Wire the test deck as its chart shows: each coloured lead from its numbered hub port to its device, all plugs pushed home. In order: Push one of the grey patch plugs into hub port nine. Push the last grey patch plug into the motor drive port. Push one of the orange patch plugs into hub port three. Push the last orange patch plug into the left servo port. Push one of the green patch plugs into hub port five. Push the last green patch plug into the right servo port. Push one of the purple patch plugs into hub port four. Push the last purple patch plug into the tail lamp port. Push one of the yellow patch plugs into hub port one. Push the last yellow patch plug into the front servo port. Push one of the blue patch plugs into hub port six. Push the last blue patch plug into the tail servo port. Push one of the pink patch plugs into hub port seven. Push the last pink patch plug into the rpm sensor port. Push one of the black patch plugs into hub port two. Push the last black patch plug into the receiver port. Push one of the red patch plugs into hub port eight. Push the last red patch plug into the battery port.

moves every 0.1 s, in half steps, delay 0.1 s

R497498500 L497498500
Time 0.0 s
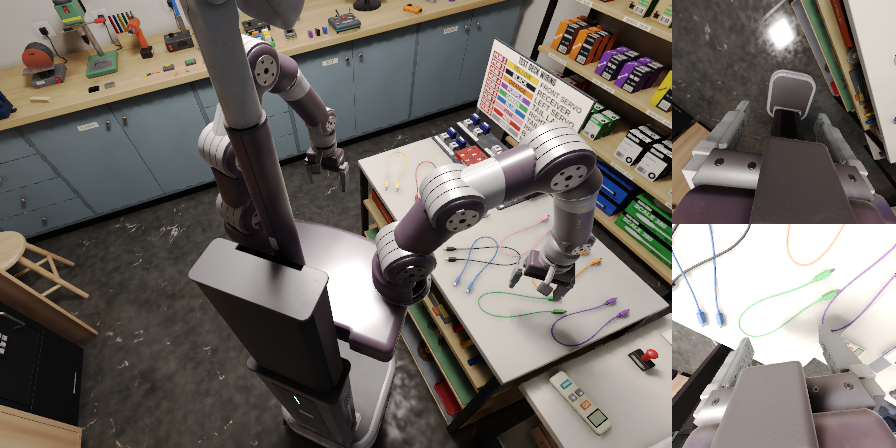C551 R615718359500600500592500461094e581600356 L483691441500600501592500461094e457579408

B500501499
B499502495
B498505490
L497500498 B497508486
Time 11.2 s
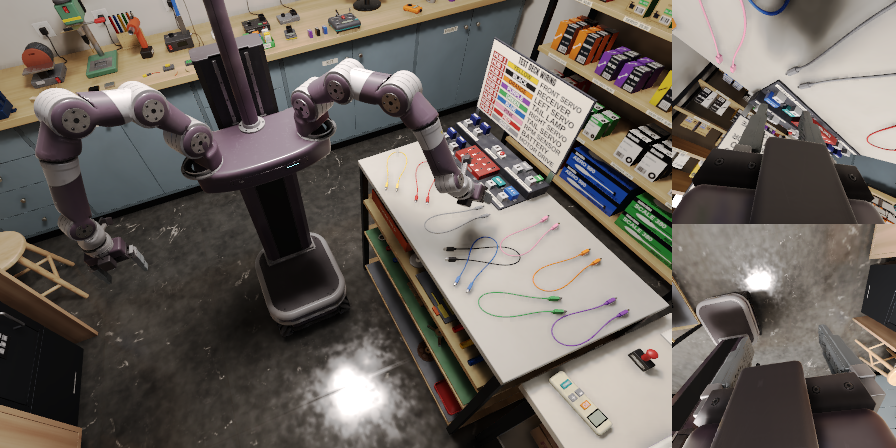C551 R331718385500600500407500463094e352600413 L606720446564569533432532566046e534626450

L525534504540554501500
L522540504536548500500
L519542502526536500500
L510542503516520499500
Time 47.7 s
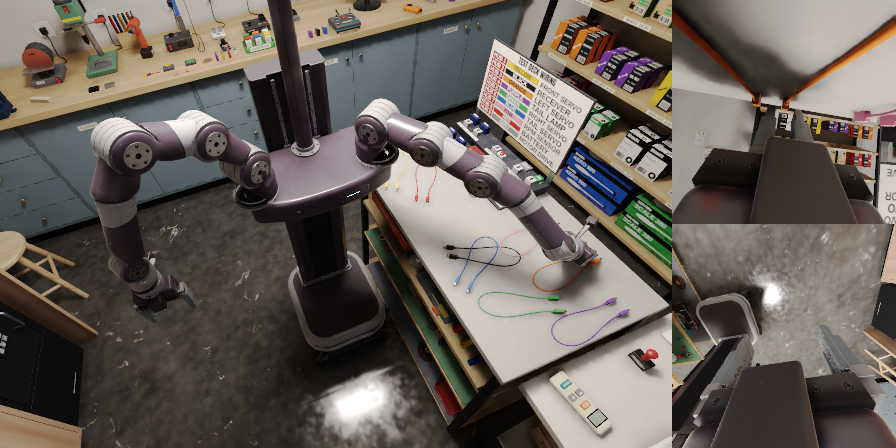C551 R376718354500600500406500465094e397600380 L679738404573559534458500591024e586667415

L499510502
L499510502
L499508502
L499510502
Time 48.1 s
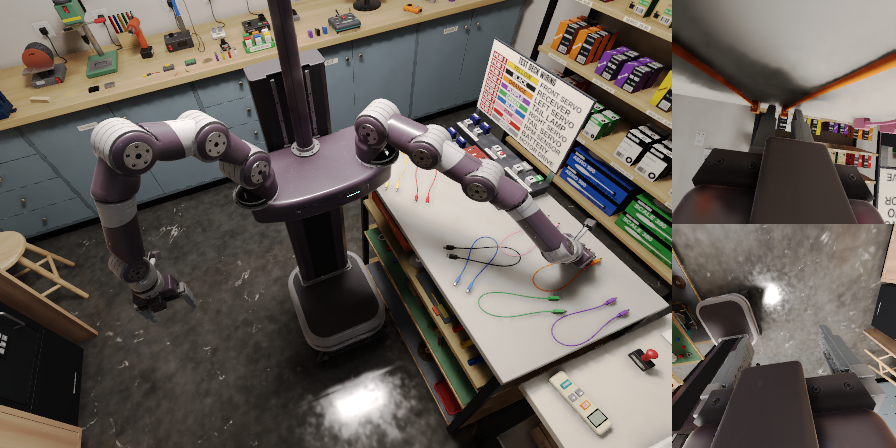C551 R376718354500600500406500465094e397600380 L679740404573559534458500591024e586671415

L499510502
L499498502
hold
hold
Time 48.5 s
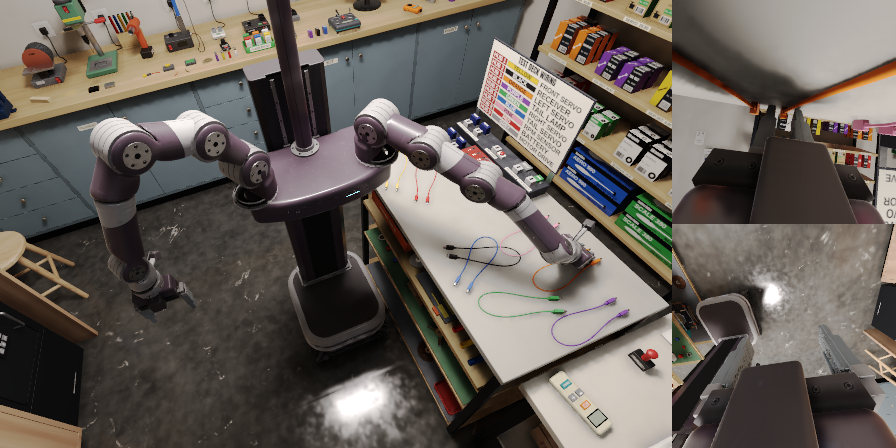C551 R376718354500600500406500465094e397600380 L678741404574559534458500591024e585672416

hold
hold
hold
L500498503500500500476
L499498502
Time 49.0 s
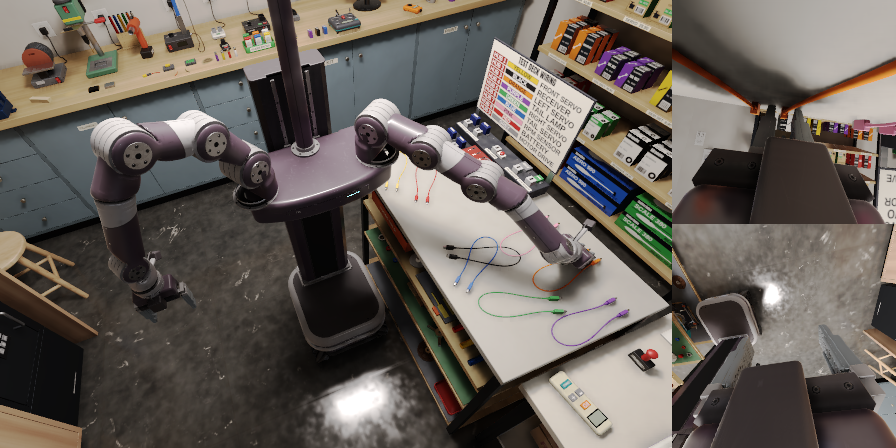C551 R376718354500600500406500465094e397600380 L679741404573559534458500591024e586671415

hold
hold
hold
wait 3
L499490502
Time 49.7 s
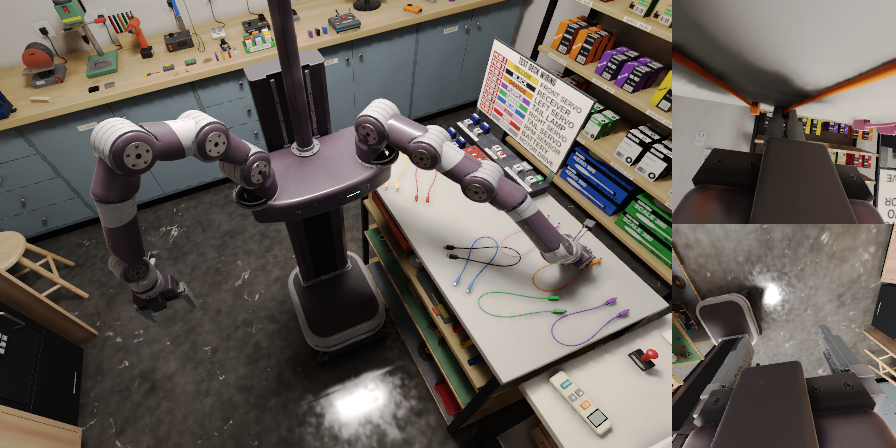C551 R376718354500600500406500465094e397600380 L679741404573559534458500591008e586671415

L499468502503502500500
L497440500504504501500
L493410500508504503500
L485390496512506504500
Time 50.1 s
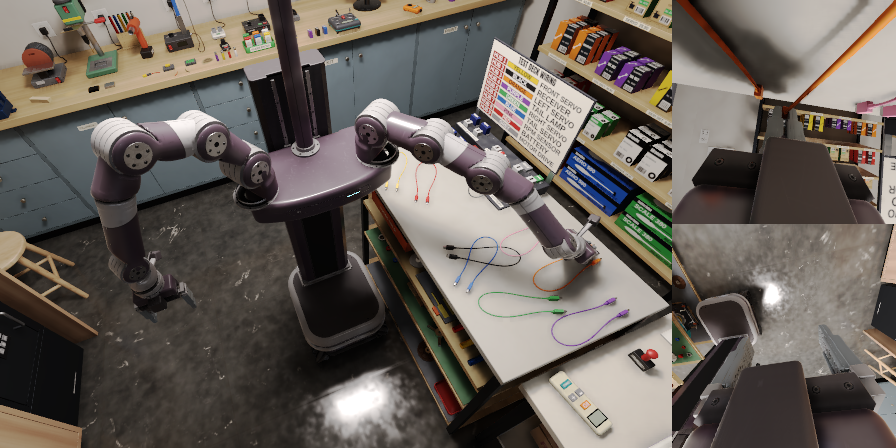C551 R376718354500600500406500465094e397600380 L678732403574558533460498592008e587663414

L478384493518510506500
L470384490522514507500
L469386488527516508500
L467388487528516509500
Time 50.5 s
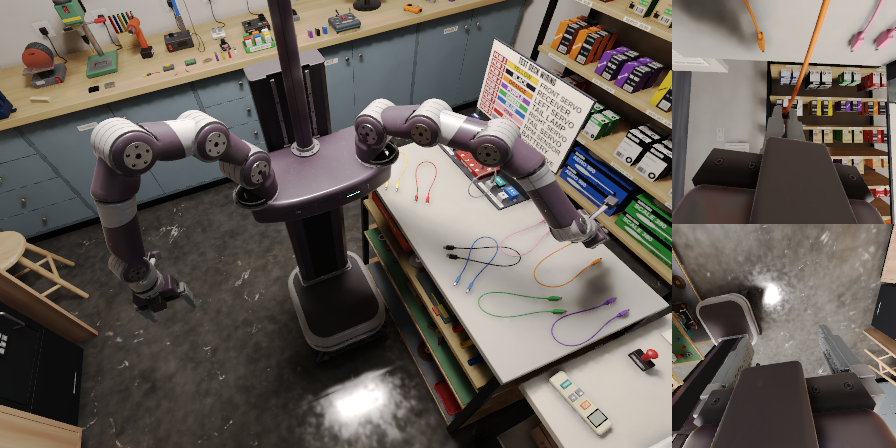C551 R376718354500600500406500465094e397600380 L673708401575556534469484594008e584638413

L467388487530518510500
L469388488531518512500
L471392488533520513500
L474392488533522513500
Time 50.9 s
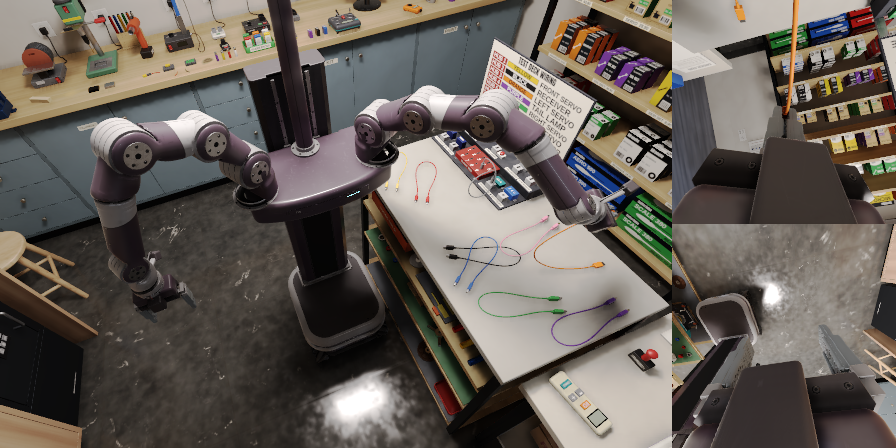C551 R376718354500600500406500465094e397600380 L666685398576554536485461591008e577619413

L476394492535522514500
L482394494535522514500
L488396496535522514500
L491398495533522516500
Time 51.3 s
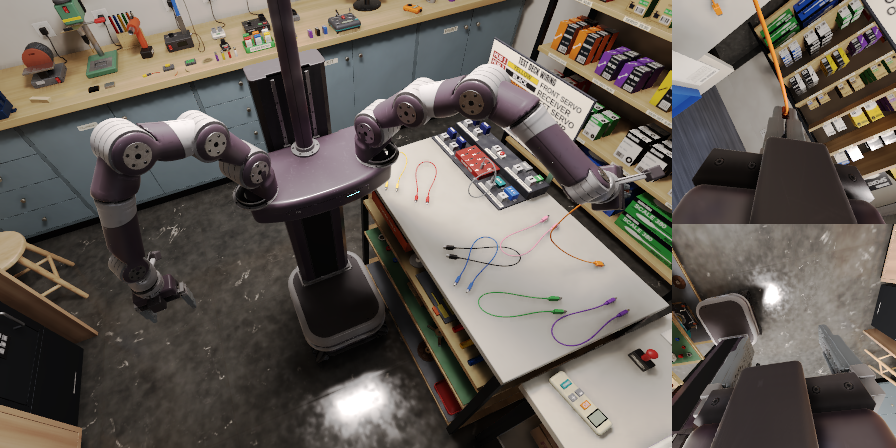C551 R376718354500600500406500465094e397600380 L662665396577553536502441581008e570606415

L488400499535524517500
L479406501535524517500
L456414504535526517500
L432426506535526520500
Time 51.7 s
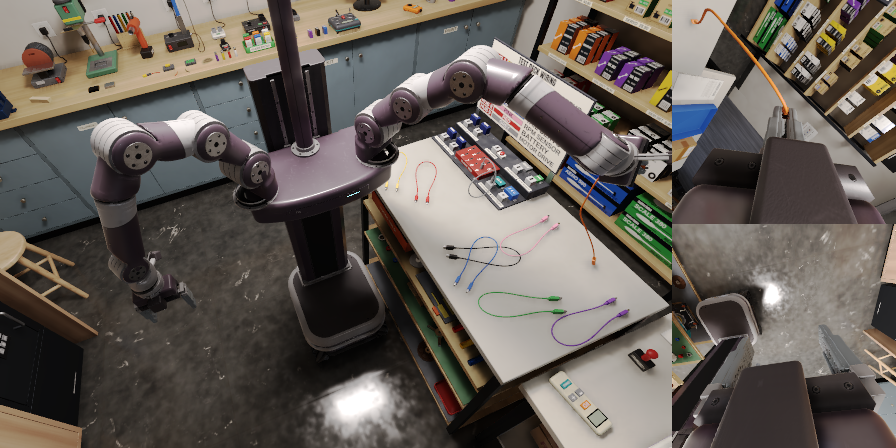C551 R376718354500600500406500465094e397600380 L658642395577553537526423558008e564598418

L414446507537526521500
L405464508537526521500
L411482507533524520500
L427492507525520517500
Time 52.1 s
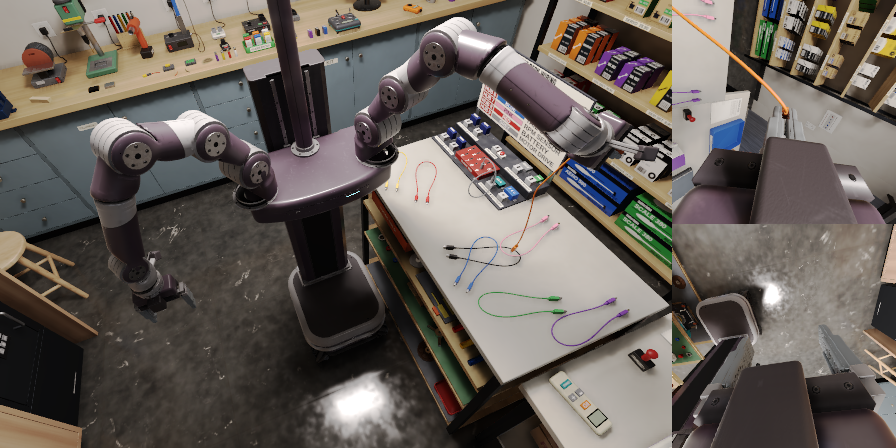C551 R376718354500600500406500465094e397600380 L639631396577554535546416528008e552586424

L450498507516512512500
L471500505511506509500
hold
hold
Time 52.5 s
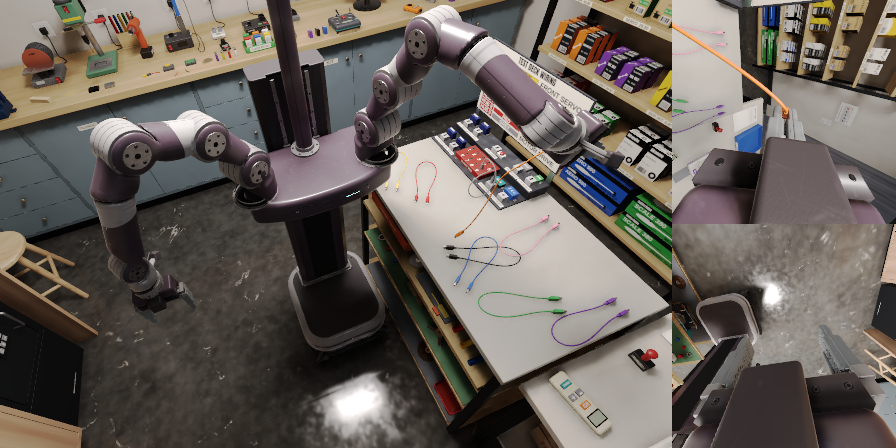C551 R376718354500600500406500465094e397600380 L630631396575556535555418514008e545582427

L500500503
hold
hold
B499500500
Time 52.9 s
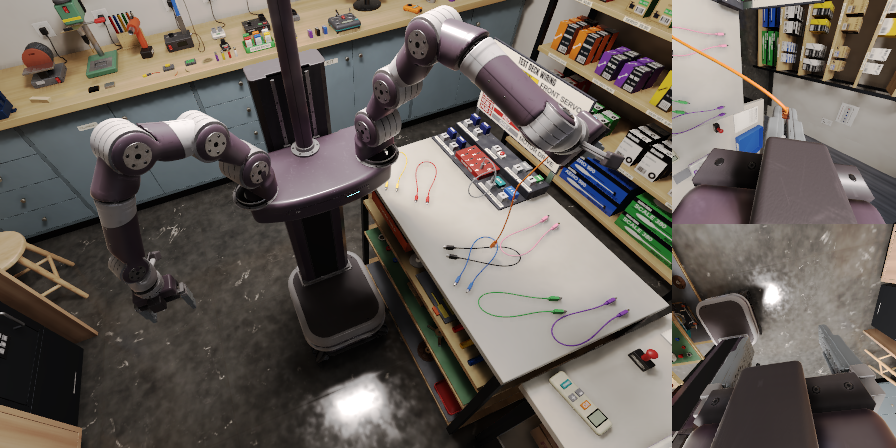C551 R376718354500600500407500465094e397600380 L630631396575556535555418515008e545582427

B491500500
B478500500
B463500500
B451499501
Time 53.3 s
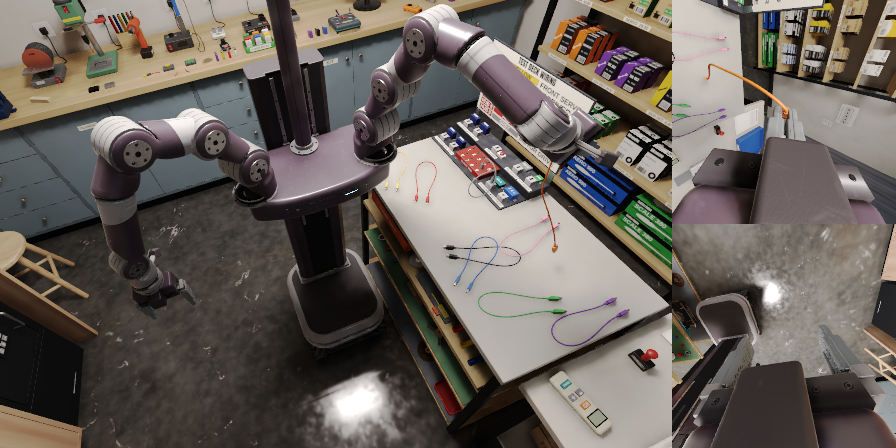C551 R374718359500600500407500465094e396600385 L628632400575556536555418514008e543582431

B445499501
B445499501
B450500500
B461500500
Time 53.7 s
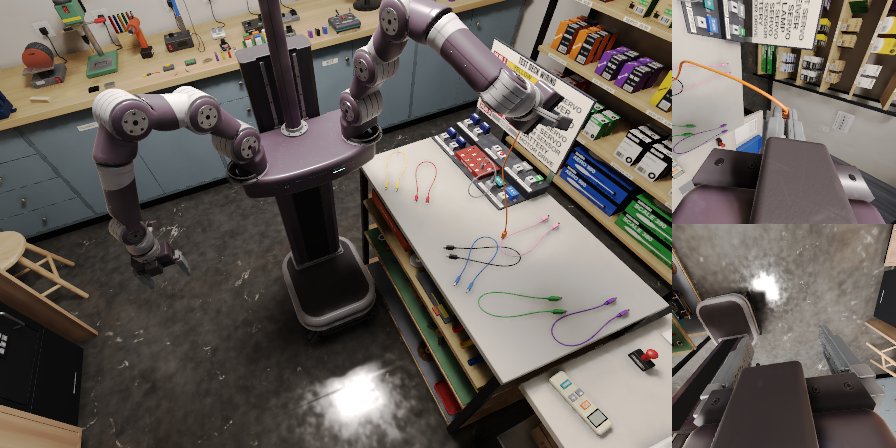C551 R365717382500600499407500464094e388599405 L618630425575556535555418515008e535582452

B476500500
hold
hold
hold
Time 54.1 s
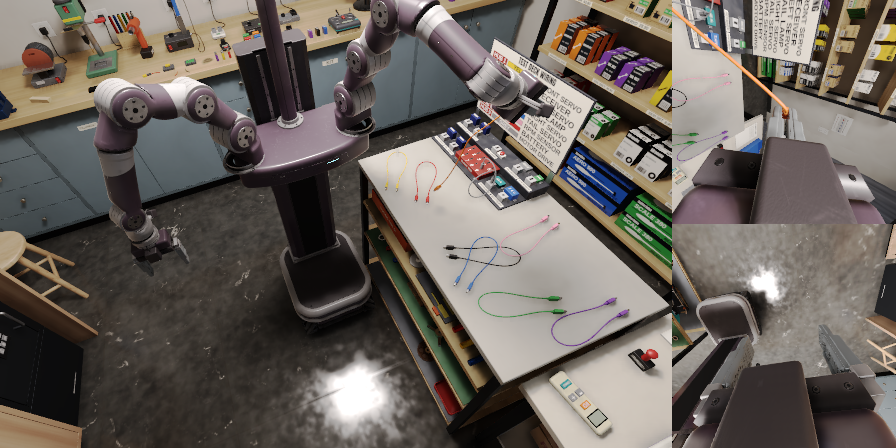C551 R362717390500600499407500464094e384600415 L615631433575556535555418515008e531582462

hold
hold
hold
hold
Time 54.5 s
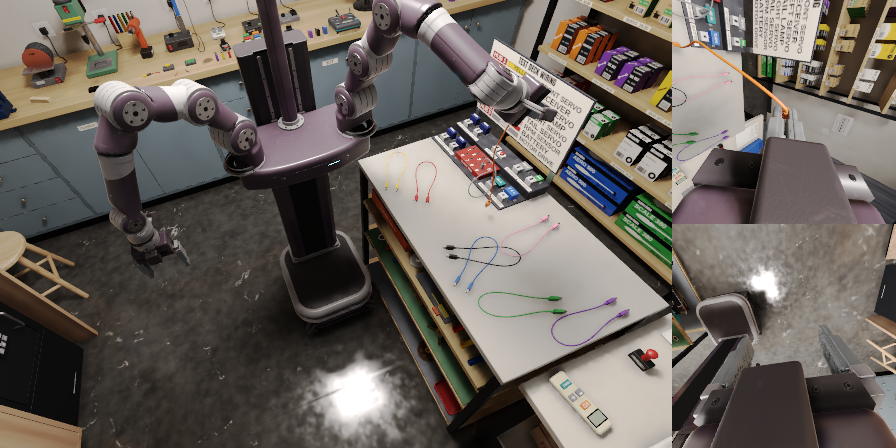C551 R362718389500600500407500464094e384600415 L616631432575556535555418515008e531582462

hold
hold
L500498503
hold
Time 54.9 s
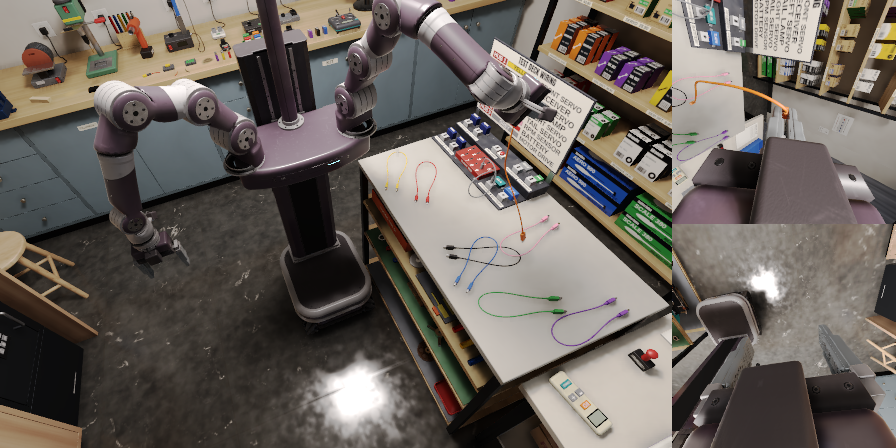C551 R362718389500600500407500464094e384600415 L616631431575556535555418515008e531582462

L491498505502502501500
L471500505510508507500
L442500506519516512500
L413504508528524519500
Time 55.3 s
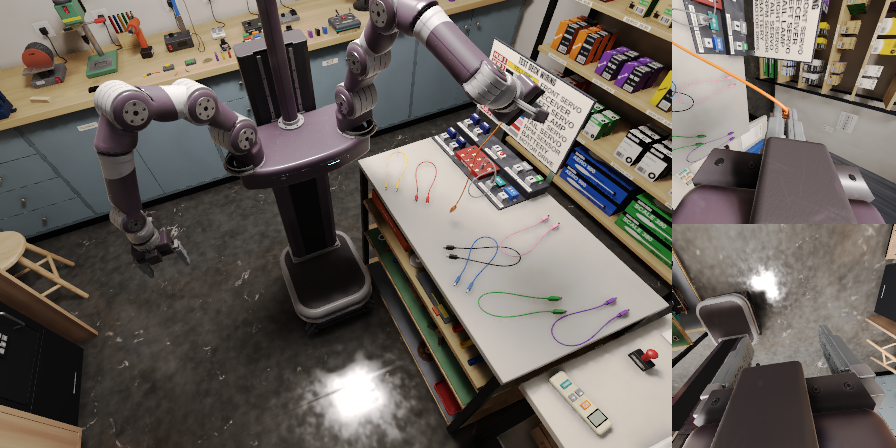C551 R362718389500600500407500464094e384600415 L612631432575557535558419508008e529581463

L397512512533530526500
L395528518535532527500
R500498503 L413552524535532527500
L452578533532532527500
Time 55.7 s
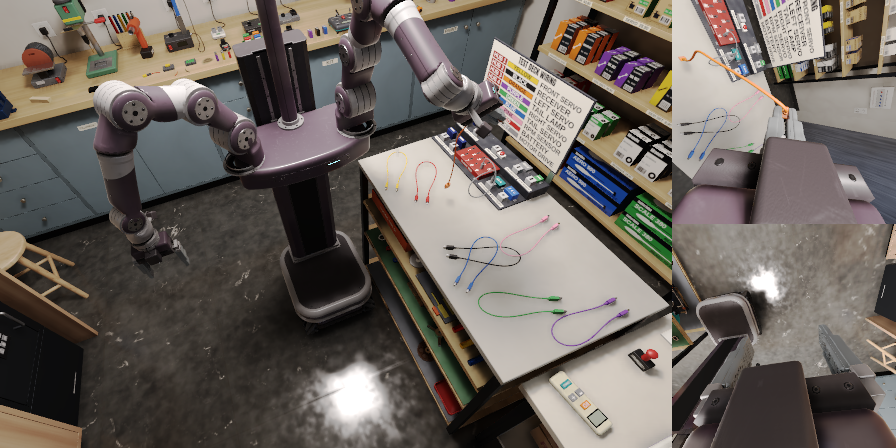C551 R362718389500600500407500464094e384600415 L590636434573560532568431475008e519576470

L490596545531532529500
L520596559529532528500
L537586569526534525500
L543578579524534524500
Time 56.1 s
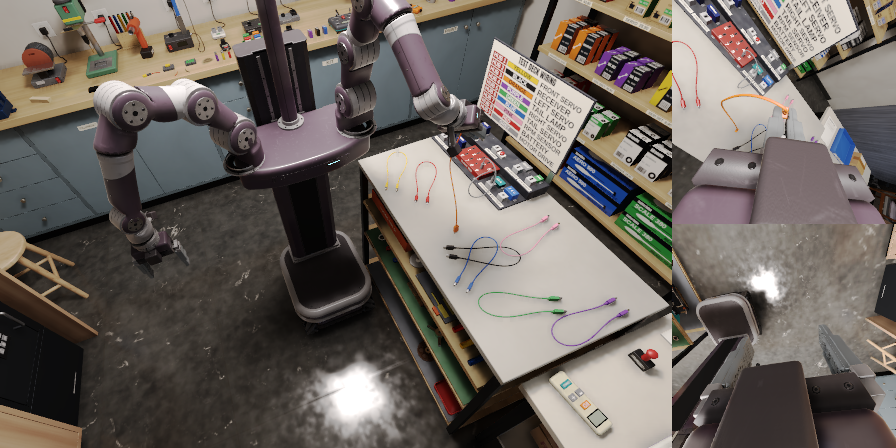C551 R362718389500600500407500464094e384600415 L588653442568566530570452448008e519576472

L544572584523532523500
L547570587521532521500
L548566585520530520500
L548564588518528516500
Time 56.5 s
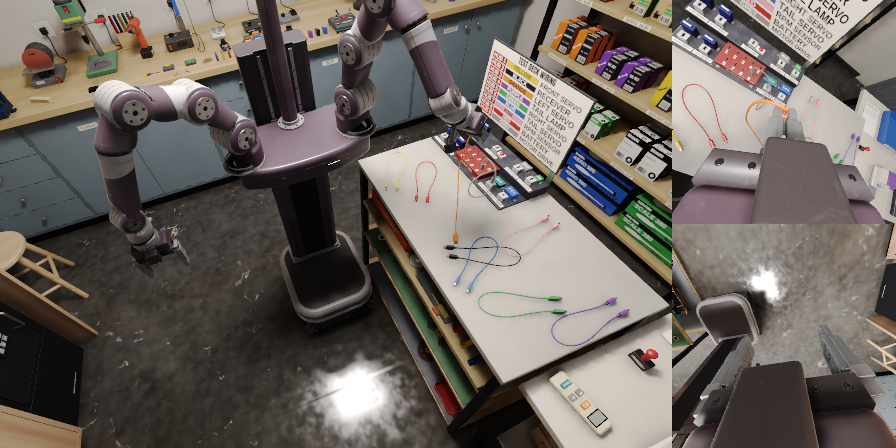C551 R362718389500600500407500464094e384600415 L599672461562574526559477423008e526578475

L550562589516526515500
L548560588515524514500
L548562588513522513500
L548564585510518510500
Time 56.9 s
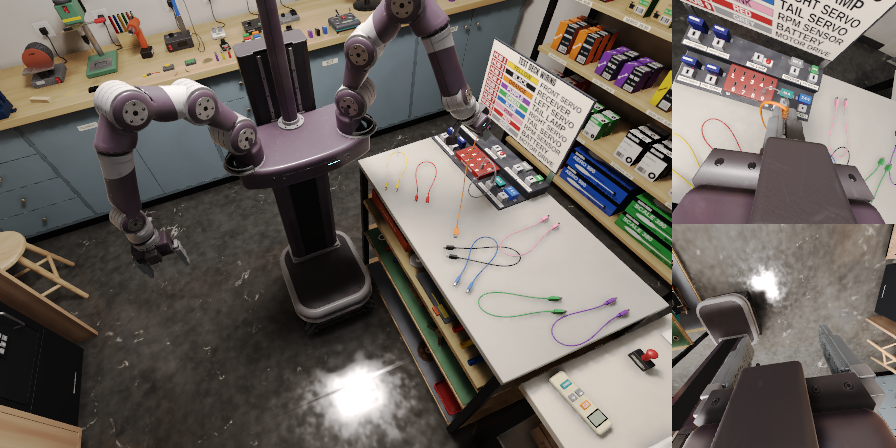C551 R362718389500600500407500464094e384600415 L609686480558578523545494411008e539582479

L548564582508514509500
L547568579505508504500
L546576578502504501500
L541584572
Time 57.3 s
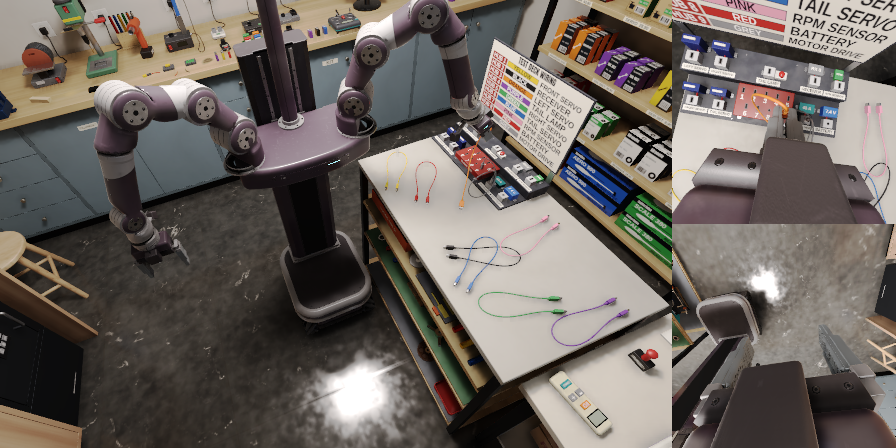C551 R362718389500600500407500464094e384600415 L619701498555581522537501407008e553592487

L535588560
L527588546
L520576533
L513552520
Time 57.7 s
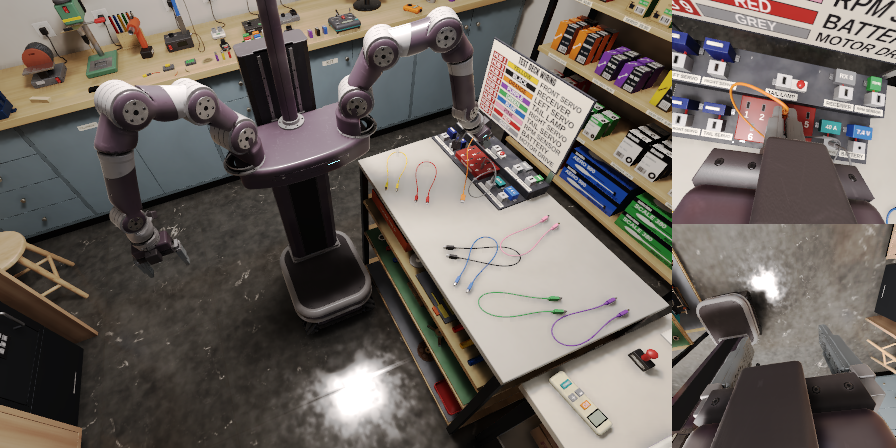C551 R362718389500600500407500464094e384600415 L625720510554581522537501407008e565609495

L507530510500500497500
L504512505
hold
L500498500
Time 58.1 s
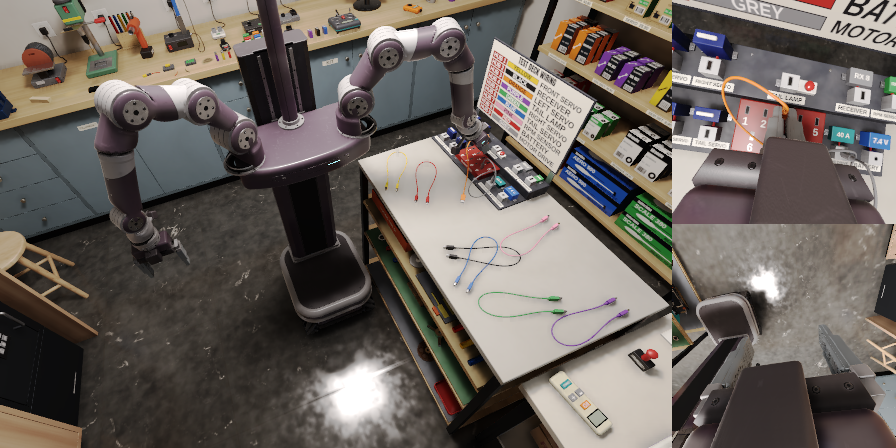C551 R362718389500600500407500464094e384600415 L627726512555580522537501407008e569616497

hold
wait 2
L498504499
L498510496
L498516496
